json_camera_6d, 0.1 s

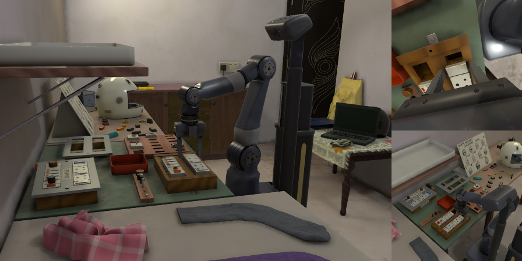R -25 87 1363, -1 97 25, 96 -6 27, 62. Base. Camera 462, 1 -97 -25
{"arm": {"position": [-0.025, 0.087, 1.363], "rotation": [-0.274, -0.244, 0.930, 0.962, -0.056, 0.268], "gripper": 0.062}, "base": [0.000, 0.000, 0.000]}

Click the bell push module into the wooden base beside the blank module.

{"arm": {"position": [-0.029, 0.071, 1.379], "rotation": [-0.274, -0.245, 0.930, 0.962, -0.054, 0.269], "gripper": 0.062}, "base": [0.000, 0.000, 0.000]}
